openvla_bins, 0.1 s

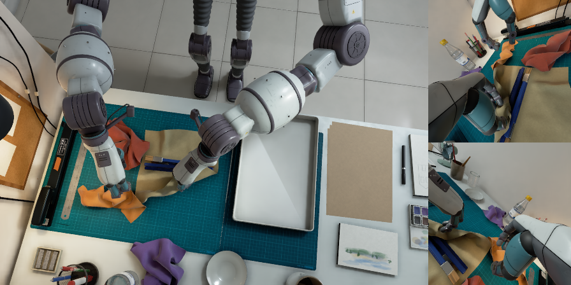R -268 96 934, -1 30 95, 17 94 -29, 40, tips 21 28 153, 29 88 154, 6 88 155. L -68 94 1013, 8 21 97, 72 -69 9, 29, tips 21 -33 153, 30 -83 154, 6 -83 154. Base. Camera 1038, 1 -29 -96

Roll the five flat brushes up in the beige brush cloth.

128 128 128 128 128 128 86 128 128 128 128 128 128 128 128 128 128 128 128 128 128 128 45 128 128 128 128 128 128 128 129 128 128 128 128
